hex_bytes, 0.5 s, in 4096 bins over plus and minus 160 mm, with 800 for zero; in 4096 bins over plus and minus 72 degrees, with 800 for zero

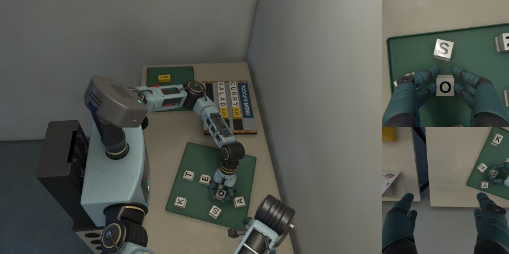R 183 860 244, 0 100 0, -8 0 100, 112, tips 19 -66 131, 19 66 131, -19 66 131, -19 -66 131. L 120 1130 509, -15 93 -34, -92 -1 39, 21, tips 19 19 130, 19 -18 129, -19 -24 131, -19 24 131. Base. Camera 1162, 0 80 60, 100 0 0

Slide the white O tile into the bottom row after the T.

80080080080080080000080080080080080080080080080080080080084D81D6C47FB7FE81CD91800800800800800800800800800800800800800800800
